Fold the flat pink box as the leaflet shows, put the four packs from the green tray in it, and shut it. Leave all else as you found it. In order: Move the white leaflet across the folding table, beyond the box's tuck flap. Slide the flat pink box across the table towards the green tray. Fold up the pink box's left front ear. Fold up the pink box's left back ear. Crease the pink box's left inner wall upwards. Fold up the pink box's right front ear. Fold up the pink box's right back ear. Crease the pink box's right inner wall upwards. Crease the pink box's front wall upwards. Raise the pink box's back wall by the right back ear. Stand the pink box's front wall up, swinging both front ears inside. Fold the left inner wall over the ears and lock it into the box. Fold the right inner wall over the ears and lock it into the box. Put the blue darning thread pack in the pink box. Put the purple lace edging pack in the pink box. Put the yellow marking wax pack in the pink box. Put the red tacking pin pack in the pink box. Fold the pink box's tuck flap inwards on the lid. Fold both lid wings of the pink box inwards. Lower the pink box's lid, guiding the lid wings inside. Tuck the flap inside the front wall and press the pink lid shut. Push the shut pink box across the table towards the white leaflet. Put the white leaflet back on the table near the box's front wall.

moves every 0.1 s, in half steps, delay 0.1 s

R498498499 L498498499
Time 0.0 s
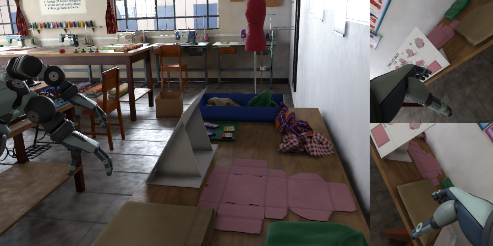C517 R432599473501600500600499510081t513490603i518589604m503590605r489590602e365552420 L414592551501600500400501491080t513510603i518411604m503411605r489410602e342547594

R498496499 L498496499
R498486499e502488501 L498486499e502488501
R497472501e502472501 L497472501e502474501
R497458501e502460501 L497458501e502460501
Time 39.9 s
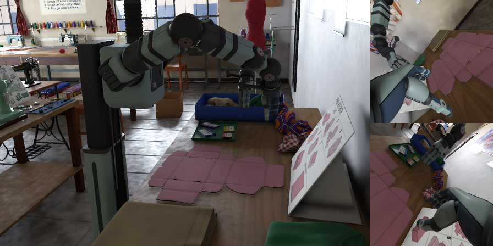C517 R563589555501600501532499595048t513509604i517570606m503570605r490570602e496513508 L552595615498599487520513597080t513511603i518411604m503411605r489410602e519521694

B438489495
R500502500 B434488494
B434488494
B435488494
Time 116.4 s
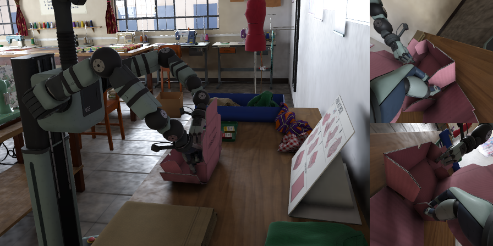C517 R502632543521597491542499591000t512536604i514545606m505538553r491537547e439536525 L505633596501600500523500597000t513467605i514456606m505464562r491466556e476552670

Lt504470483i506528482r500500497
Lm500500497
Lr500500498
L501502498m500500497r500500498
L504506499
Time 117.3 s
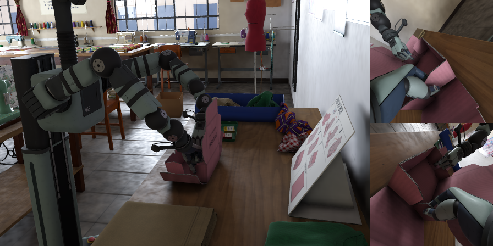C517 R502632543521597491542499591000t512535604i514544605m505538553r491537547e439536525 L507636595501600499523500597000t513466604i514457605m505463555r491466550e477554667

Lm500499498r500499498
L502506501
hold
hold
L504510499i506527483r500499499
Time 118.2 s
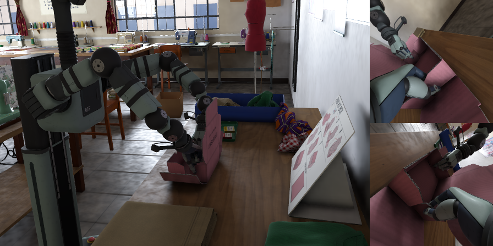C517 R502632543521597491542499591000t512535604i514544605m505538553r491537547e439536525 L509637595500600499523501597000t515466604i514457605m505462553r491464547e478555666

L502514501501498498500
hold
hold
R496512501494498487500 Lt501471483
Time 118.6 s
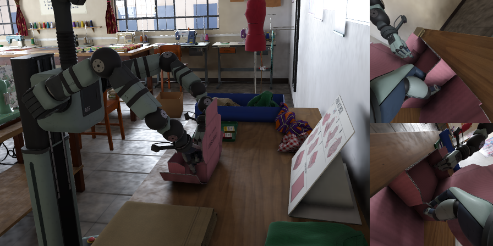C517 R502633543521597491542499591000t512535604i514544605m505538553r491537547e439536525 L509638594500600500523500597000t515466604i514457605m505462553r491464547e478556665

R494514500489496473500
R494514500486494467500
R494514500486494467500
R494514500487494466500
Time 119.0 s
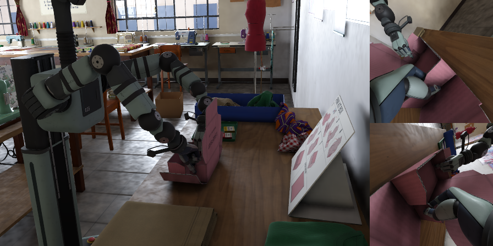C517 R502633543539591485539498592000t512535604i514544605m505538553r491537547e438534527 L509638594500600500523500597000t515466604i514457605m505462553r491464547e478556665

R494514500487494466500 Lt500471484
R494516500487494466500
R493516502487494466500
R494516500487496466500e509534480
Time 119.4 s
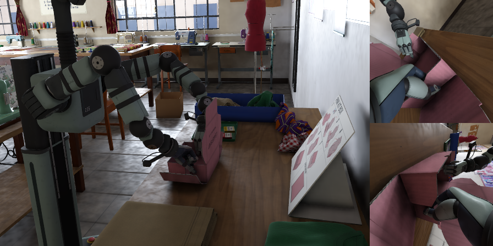C517 R502633544561576480535497594000t512535605i514544605m505538553r491537547e438534526 L509638594500600500523500597000t515466604i514457605m505462553r491464547e478556665

R494516500485496465500e511542476
R494516500485494465500
R496516501487494466500
R494516500487494466500
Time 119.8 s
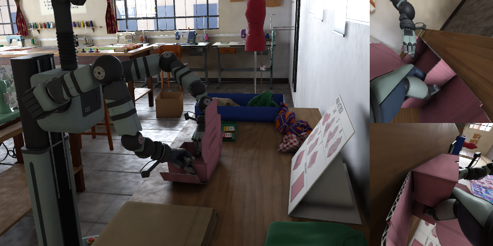C517 R502633544579556476531497595000t513535605i514544605m505538553r491537547e440541522 L509638594500600500523500597000t515466604i514457605m505462553r491464547e478556665

R494516500486494467500
R494516498490496480500
Rt503532482i506471482
hold
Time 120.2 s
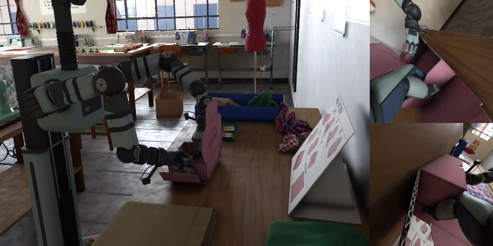C517 R502632544587542474529498596000t514534605i514543605m505538553r491537547e442549519 L509638595500600499523500597000t515466604i514457605m505462553r491464546e478556665

hold
R496518499 Lt499471484
R496514499495496490500
hold
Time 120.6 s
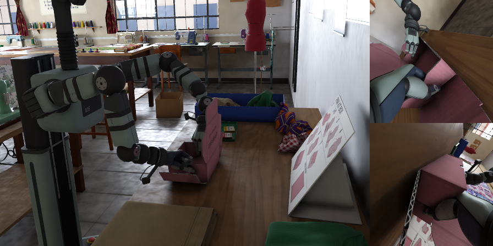C517 R502632544587543474529499596000t513535605i514544605m505538553r491537547e442548519 L509638594500600500523500597000t515466604i514457605m505462553r491464546e478556665

hold
hold
R499512497
R499510497
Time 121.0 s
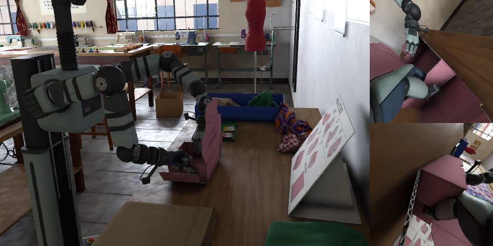C517 R501632544587542474529499596000t513535605i514544605m505538553r491537547e442549519 L509638594500600500523500597000t515466604i514457605m505462553r491464546e478556665

hold
hold
hold
L500506500t498480491i503519490
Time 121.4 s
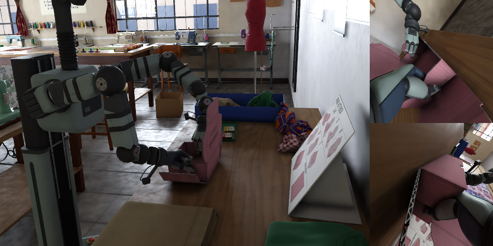C517 R502632544587541474529499596000t513535605i514544605m505538553r491537547e442549519 L509638594500600500523500597000t515466604i514457605m505462553r491464546e478556665

L500502500t500495498i501505498
L500502500t500501500i500499500
L500496500
L500464500i499500500
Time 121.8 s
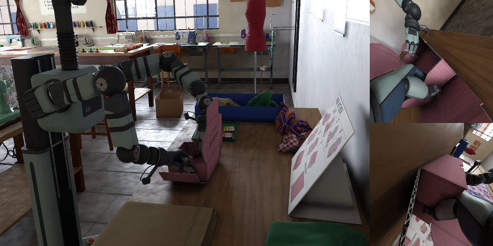C517 R502632544587541474529499596000t513535605i514544605m505538553r491537547e442549519 L509638594500600500523500597000t515468604i515456605m505462553r491464546e478556665

L499428502499500497500t499500500i499500500e490468516
L504410508493500495500t500503499i500497499
L512412521485500495500t499508500i499491499m500501504r500501503
L520420535476500491500t499511500i499487500r500502505
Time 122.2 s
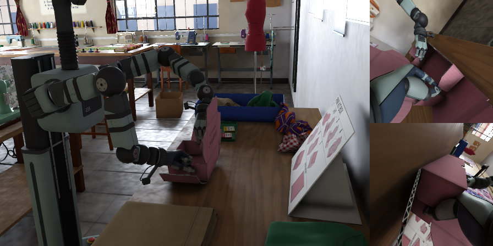C517 R502632544588541475528499596000t513535605i514544605m505538553r491537547e442549519 L510624596503600496523503597000t515470604i514454605m505462553r491464547e476550669

L524430540470500489500t499512501i499487501m500502504r500502506
R499512497 L515456529479500493500i499491501m500500505r500501505
L507484509491500497500t499505500r500500504
L499498496t499502500m500499504
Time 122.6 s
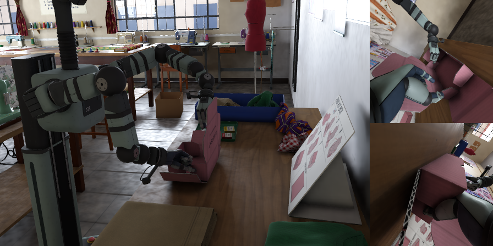C517 R502632544588541474528499596000t513535605i514544605m505538553r491537547e442549519 L514612602508598480523517596018t513483605i513439605m505464559r491466553e471548682

Li500499500m500500502
hold
Lt500501500i500498500m500500502
L498500499t500507501i501491501m500499511r500502506
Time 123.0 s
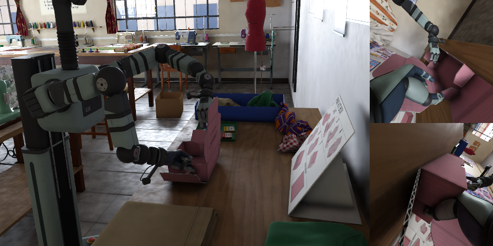C517 R502632544588541474529499596000t513535605i514544605m505538553r491537547e442549519 L514612602508598480523518596021t513484605i513437606m505464562r491466555e471548682

Lt500516501i500482501m499486531r500498524
Lt500522499i504479499m498460539r498474543
Lt500519498i503485498m498451529r496450539
Lt500512498i504492498m500462511r497452521
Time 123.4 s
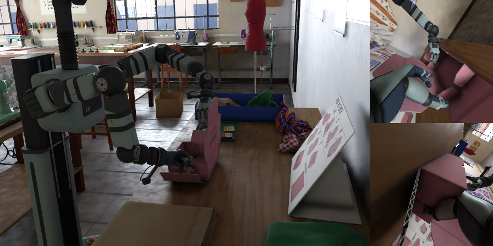C517 R502632544588541474529499596000t513535605i514544605m505538553r491537547e442549519 L514612602508598480523518596062t513502605i515417606m503439601r490455592e471548682

Lm500483501r501469503
Lm500493499r501485498
Lm500497500
Rt504531482i506471482
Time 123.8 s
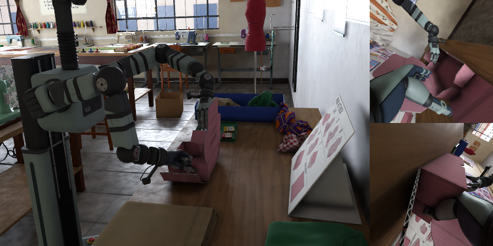C517 R502632544588541474529499596000t513535605i514544605m505538553r491537547e442549519 L514612602508598480523518596080t513510603i518411604m503412605r489412602e471548682

Ri507470481 L501498504t500494501i500502501m500503500r500502500
L506496524494500500500t500490501i500505501m500507500r501506500
L514494543485498499500t500488501i500508501m500510500r501509500
L517496555484496498500t500489500i500510500m500510500r500510500
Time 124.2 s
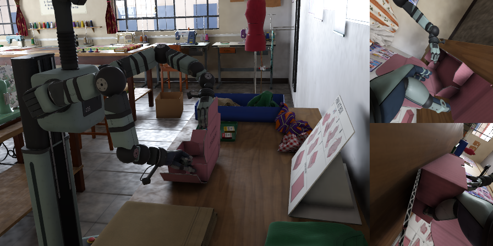C517 R502632544588541475528499596000t513535605i514544605m505538553r491537547e442549519 L515611605508597477523521595074t513503604i517416605m503416605r490415602e470548683

L518494557484496498500t500489500i500510500m500511500r500511500
L517496555484498498500t500494500i500510500m500511500r500511500
L517500553484498498500t500494500i500510500m500507500r500511500
L515510552485498501500t500495500i500504500m500505500r500505500
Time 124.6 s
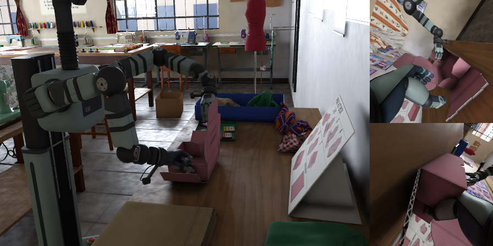C517 R502632544588541475528499596000t513535605i514544605m505538553r491537547e442549519 L519611616510593465521532592050t513492605i517429606m503429605r490428602e466553693

L514518550487498500500i500504500m500504500r500504500
L513526547491498501500t500495500m500502500
L512532543493500502500t501486498i500508499m500505499
L509538539494500500500t500498500i500502500m500501500
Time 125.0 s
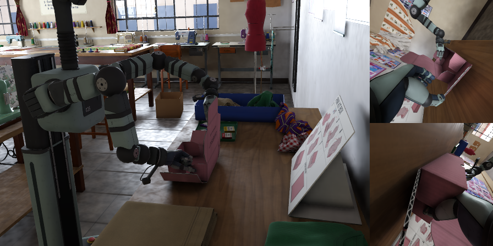C517 R502632544588541474528499596000t513535605i514544605m505538553r491537547e442549519 L522615627510590457520540589039t513486604i517434606m503433605r490434602e464558697

L510538538496500501500t500504500i500499500
L509540539496500501500
L508540531496500501500
L501546504493500502500
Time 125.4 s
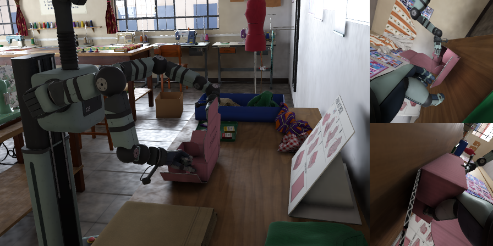C517 R502632544588541475528499596000t513535605i514544605m505538553r491537547e442549519 L525623635509588454520544588038t513486604i517435605m503435605r490434602e464563698

L492548474493500502500
L487542453
L485526442498500499500
L482502438497500501500e506514489
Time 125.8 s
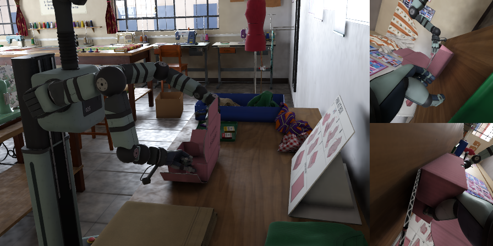C517 R502632544588541474528499596000t513535605i514544605m505538553r491537547e442549519 L523632630508587451520547586039t513487604i517435605m503435605r490434602e466570696

L482480438496500501500
L484462443494500500500
L486452444491500501500m500499500
L485454442490500503500
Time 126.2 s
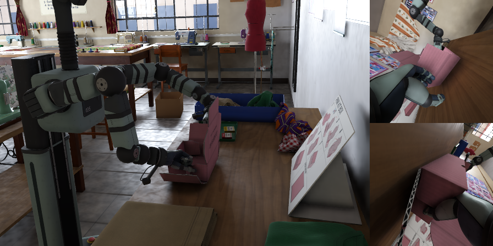C517 R502632544588541474528499596000t513535605i514544605m505538553r491537547e442549519 L520628618508585447519550584039t513487604i517435605m503435605r490434602e467571695

L482462436490500503500
L482472432493500502500
L481484429496500501500
L480502431500500500500i500499500
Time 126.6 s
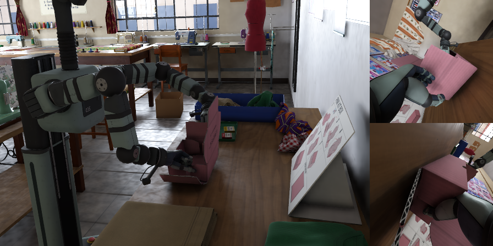C517 R502632544588541475528499596000t513535605i514544605m505538553r491537547e442549519 L517621604506582443518556581039t513487604i517436605m503434605r490434602e468570693

L481516434507500498500
L485524446521500495500i500497500
L488528457534500493500
L489528471546500491500i501495501e521458452
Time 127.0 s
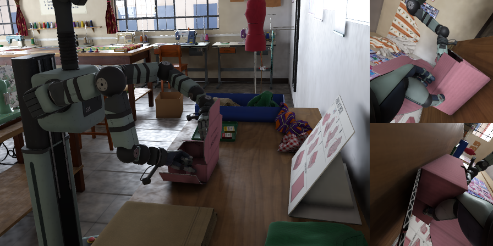C517 R502632544587541474529499596000t514535605i514544605m505538553r491537547e442549519 L514624593508586450519548586039t513487604i517436605m503434605r490434602e472569686

L492526480551500488500e520450443
L495524485553500489500i501498500e518446436
L497526490551498488500i501500500m500501500e517452429
L498530499546498489500e513466433
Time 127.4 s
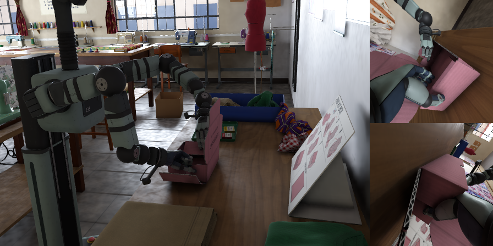C517 R502632544587541474529499596000t514535605i514544605m505538553r491537547e442549519 L513629590515597482522514597042t513487604i518432605m503433605r490434602e476559676

L500530506537500492500i500501500
L500518506521500495500
Li499502500
L500502500502500501500
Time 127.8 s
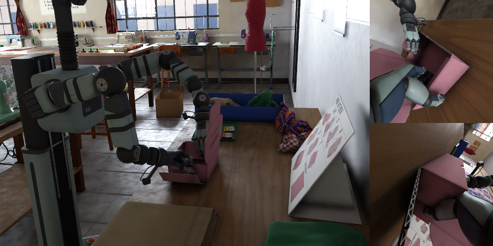C517 R502632544587541474529499596000t514535605i514544605m505538553r491537547e442549519 L513634591521598503521492597041t513487604i518432605m503434605r490434602e478553665

hold
Li500502500
L499500502498500499500t500498500i500501500r500502500
L501502503495500496500t500495500i500500499r500505500
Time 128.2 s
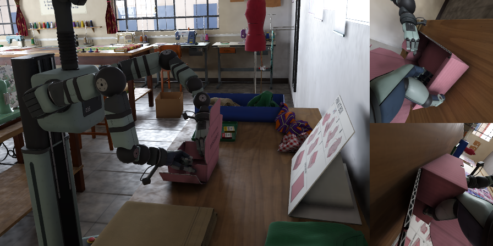C517 R502632544587541474529499596000t514535605i514544605m505538553r491537547e442549519 L513634591520598504521492597041t513487604i518433606m503434605r490434602e478553665

L502504505489500494500i499500500r500505500
L504506506488500492500t500496500i500501500r500505500
L506508508488500492500t500497500i500500501r499500500
L504506506489500494500t500497500r500500499
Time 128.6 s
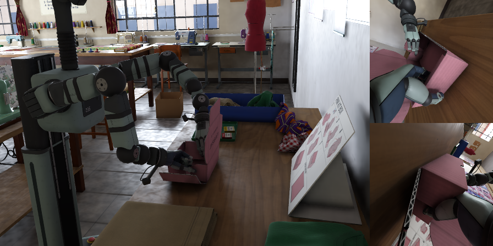C517 R502632544588541474529499596000t514535605i514544605m505538553r491537547e442549519 L514635592524597497522498598036t513482604i518433605m503434605r490438602e477555669

L504502506491500497500t499497500
L503500503491500497500t499497500i500500499
L501500503491500497500t500497500r500500501
Rt503530483i507469480 L501500503492498497500t500497500
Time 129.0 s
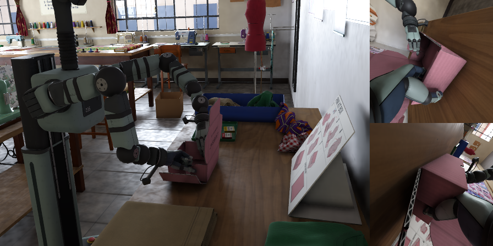C517 R502632544588541474529499596000t514535605i514544605m505538553r491537547e442549519 L515636592527596490522504597033t512478604i518432605m503433605r490436602e477557673

L501500504492498497500t500497500
L501500504491500495500t500497500m500501500r500501500
L501502503r500501499
L500502500507500492500t500498500
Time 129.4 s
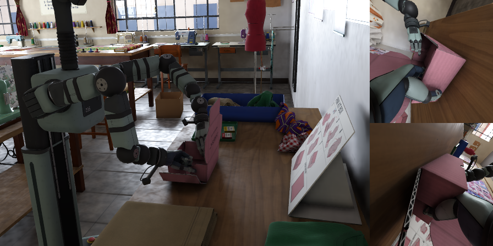C517 R502632544588541474529499596000t513535605i514544605m505538553r491537547e442549519 L515636593529594484522509597030t513475604i518432605m503433606r490435603e476559676

L499504497521498488500t500498500
L498502495526498488500r500501500
L498504495527500489500t500498500m500501500
L497504497528500487500t500498500
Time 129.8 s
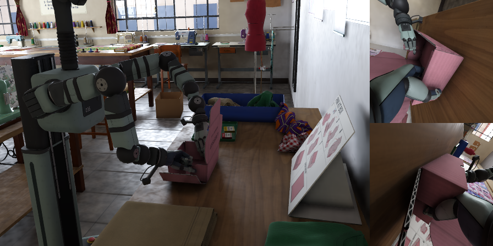C517 R502632544588541474529499596000t513535605i514544605m505538553r491537547e442549519 L515636593536593497522495598028t513473604i518432605m503433605r490436602e476556672

L498504499526500488500t500498500
L498502499515500493500t500498500r500499500
Lt500498500
Lt500498500
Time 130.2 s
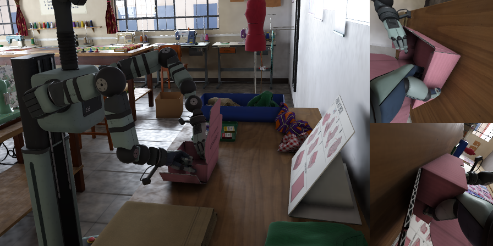C517 R502632544588541474529499596000t513535605i514544605m505538553r491537547e442549519 L515637593542590510521479596026t513471604i518431605m503433605r490436602e477551665

Lt500497500
Lt500501500
L498502499496502494500t501490496i500508500m500504499r500502500
L497502501487504483500t502478490i500515498m500508498r500503500
L497502503480504474500t503471485i499518497m500510498r500505499e495530551
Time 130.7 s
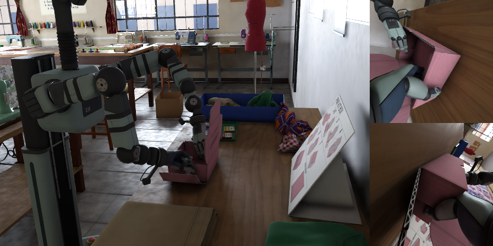C517 R502632544588541474529499596000t513535605i514544605m505538553r491537547e442549519 L515637593544590509521480596024t513470604i518432605m503434605r490435602e477551665

L495502502477504470500t503473486m500509498r500505499
L496504501476504472500t504474486i499518497m500509498
L494506498480504474500m500508498r500503500
L493506495482504474500t505478488i500513497m500507498r500503500
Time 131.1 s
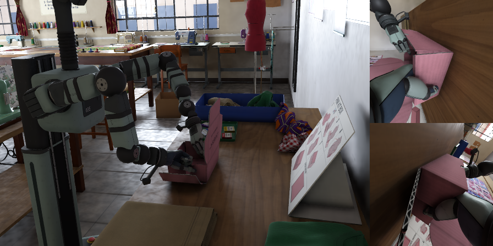C517 R502632544588541474529499596000t513535605i514544605m505538553r491537547e442549519 L516638594560580495521491597010t512462602i517440605m503440604r490440601e475557676

L491512495483502475500t504477488r500503500
L492518497486502480500t503476487r500503500
Lt502474486i500510497r500503500
L494522500496506492500t502474485r500501500
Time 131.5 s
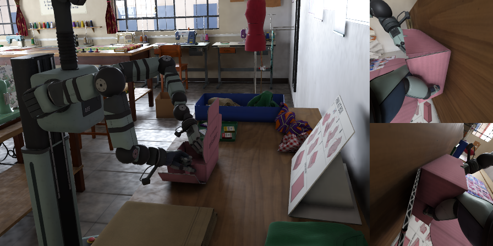C517 R501632544588540474528499596000t513535604i514544605m505538553r491537547e442549519 L516636593570570487519499598008t515465603i518445604m503444603r490444601e474562681

Li499509497r500499500
hold
L494524500r500501500
L492530499498506489500r500502500
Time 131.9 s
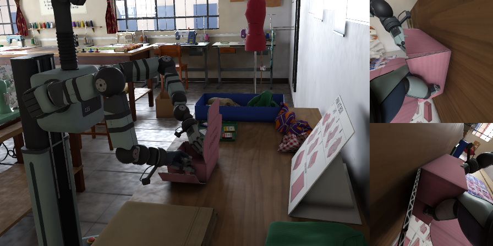C517 R501632544588540474529499596000t513535604i514544605m505538553r491537547e442549519 L516636593570570486519500598008t515465603i517445604m503444603r490443602e474562681

L492532499496506486500
Lr500499500
L493526502497508490500
L493516502496508492500
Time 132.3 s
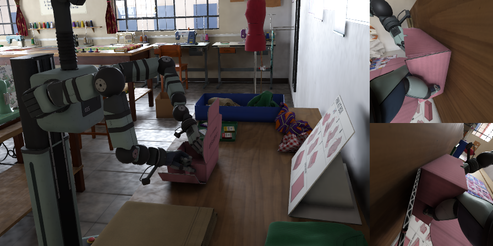C517 R501632544588540474528499596000t513535604i514544605m505538553r491537547e442549519 L516636593571569487518500598008t515465603i517445604m503444603r490443602e474563681

L494512500494508492500r500502499
L494510500
L492516499498506489500
L492526499500506487500r500502500
